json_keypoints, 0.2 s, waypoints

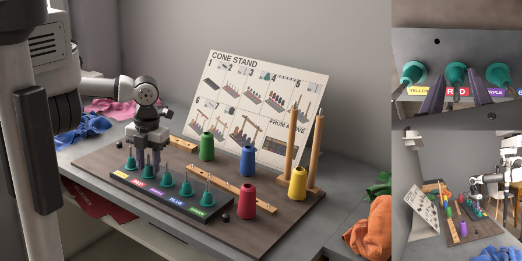R 605 119 62, 0 0 -100, 25 -97 0, 36. Base. Camera -161 -653 687, 71 56 -43, 63 -78 1
{"arm": {"points": [604.6, 118.8, 181.9, 597.7, 145.9, 61.9, 611.3, 91.8, 61.9]}, "base": [0.0, 0.0, 0.000]}

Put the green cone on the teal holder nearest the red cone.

{"arm": {"points": [604.7, 118.7, 209.8, 597.6, 145.8, 89.8, 611.3, 91.7, 89.8]}}
